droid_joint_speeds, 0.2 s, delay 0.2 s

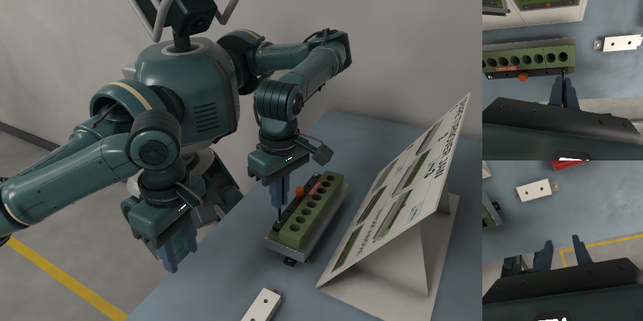R joints 81 86 -56 124 -76 111 -140, 311 -371 159, -1 0 -100, 1 -100 0, 38. L joints 106 -12 -89 75 -74 92 -110, 369 -154 136, -1 1 -100, -30 -96 0, 5. Torso joints 327. Base. Camera 630 -627 586, -49 68 -55, 83 55 -6

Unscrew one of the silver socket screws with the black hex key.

[0.00, 0.00, 0.00, 0.00, 0.00, 0.00, 0.00, 0.66, 0.13, -0.02, -0.14, -0.02, 0.16, -0.10, 2.10, 1.00, 0.000, 0.000, 0.000, 0.00]
